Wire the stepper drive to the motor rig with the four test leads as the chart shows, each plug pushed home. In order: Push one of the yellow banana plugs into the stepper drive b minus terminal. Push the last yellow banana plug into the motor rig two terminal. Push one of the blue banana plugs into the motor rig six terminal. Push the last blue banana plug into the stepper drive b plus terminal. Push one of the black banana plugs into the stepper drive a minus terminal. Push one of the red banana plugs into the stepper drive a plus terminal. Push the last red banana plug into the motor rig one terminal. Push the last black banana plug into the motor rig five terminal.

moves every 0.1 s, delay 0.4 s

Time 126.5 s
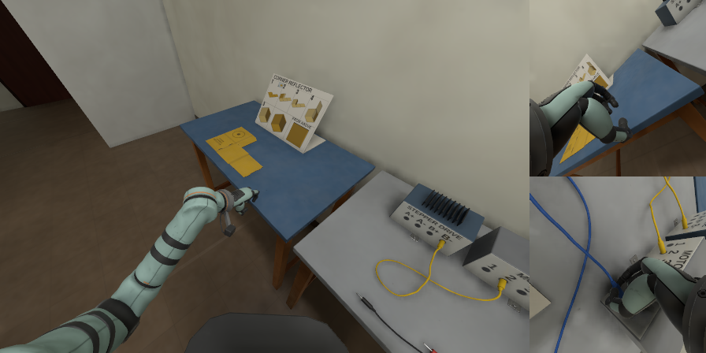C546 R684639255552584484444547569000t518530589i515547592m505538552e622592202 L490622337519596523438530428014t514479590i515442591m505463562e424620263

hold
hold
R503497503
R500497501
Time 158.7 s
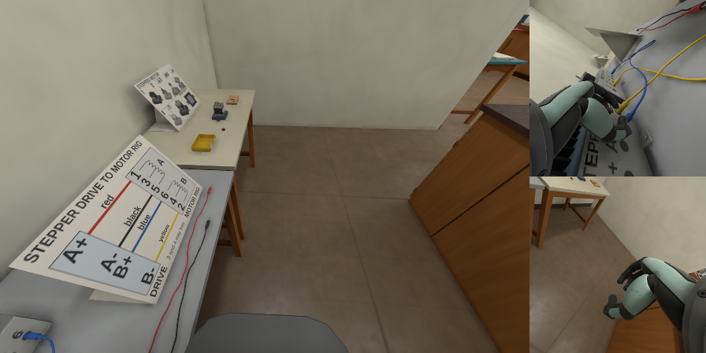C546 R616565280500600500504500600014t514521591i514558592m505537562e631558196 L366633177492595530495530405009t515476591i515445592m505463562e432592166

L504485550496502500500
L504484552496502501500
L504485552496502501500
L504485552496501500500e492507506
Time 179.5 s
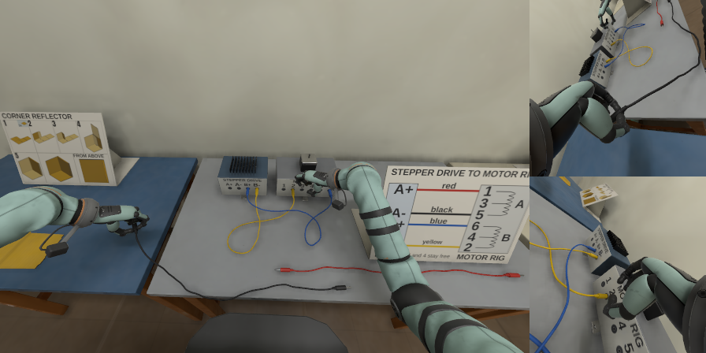C546 R536620352478596519428471562014t514521591i514558592m505537562e582614267 L413616312500600500420500440001t515472590i516453591m505463553e367562232

L520502512501506498500
L529504518502509496500
L536506523502511495500
L540507527502512495500
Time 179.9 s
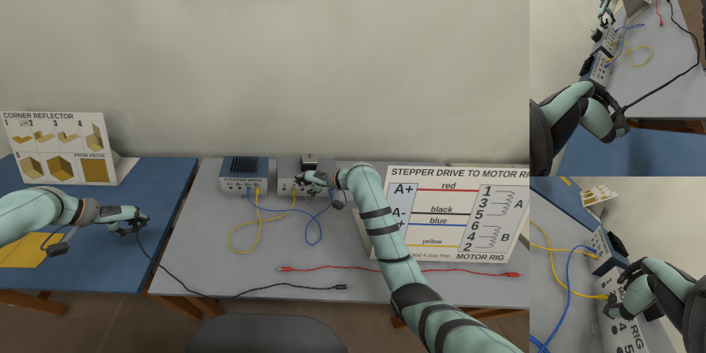C546 R536620352478596519427471562014t514521591i514558592m505537562e582614267 L414616312500600500420500440001t515472590i516453591m505463553e368562232

L541507528502512494500
L542506527502512494500
L542506527503512495500
L542507527503512495500
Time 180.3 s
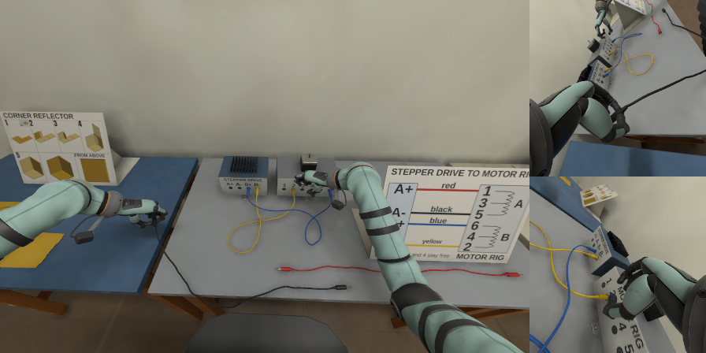C546 R536620352478596520427471562014t514521591i514558592m505537562e582614267 L425619320506600501413506450001t515472590i516453591m505463553e371571245

L541507527502512494500
L541507527502512494500
L542508528503512495500
L541508527503512495500
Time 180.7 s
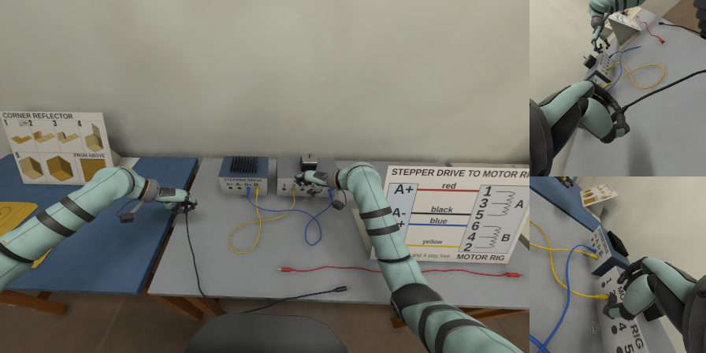C546 R536620352478596519428471562014t514521591i514558592m505537562e582614267 L443622333514599502406514468001t515472590i516453591m505463553e381584262

L539507526502511495500
L532508521502509496500
L524510516502507497500
L513514509502504498500
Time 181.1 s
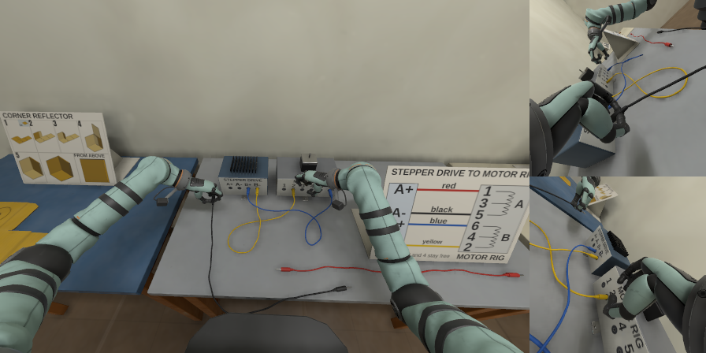C546 R536620352478596519428471562014t514521591i514558592m505537562e582614267 L461626345523597501404523487001t515472590i516453591m505463553e397591279

L505517504
L501517501
L500515500
L500508500
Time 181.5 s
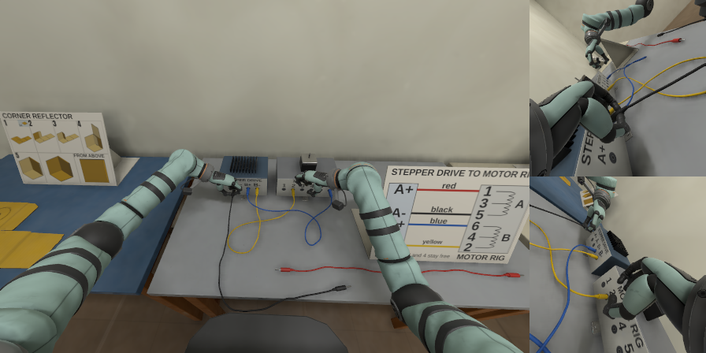C546 R536620352478596519428471562014t514521591i514558592m505537562e582614267 L476631355529596498404529502001t515472590i516453591m505463553e414592291

hold
hold
hold
hold
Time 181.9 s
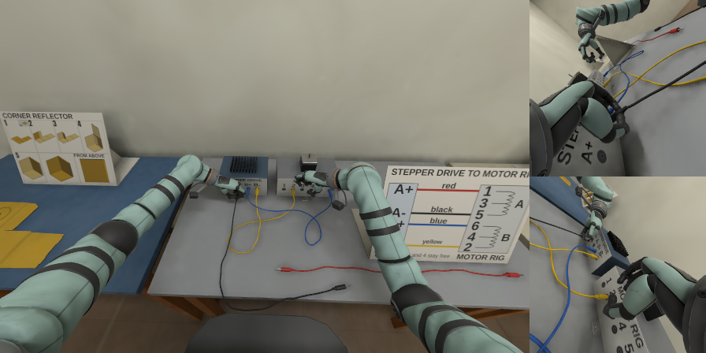C546 R536620352478596519428471562014t514521591i514558592m505537562e582614267 L477639357530595499405530503001t515472590i516453591m505463553e420594292

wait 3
L500498499
hold
hold
L500499500
L500500501499499500500
L501500502
L501499503500499500500
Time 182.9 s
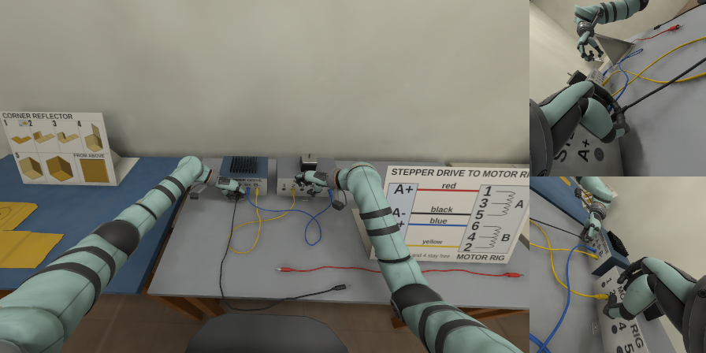C546 R536620352478596519428471562014t514521591i514558592m505537562e582614267 L477639357530596499405530503001t515472590i516453591m505463553e420594292

L501498503
L500498503
L500498502
L500499502
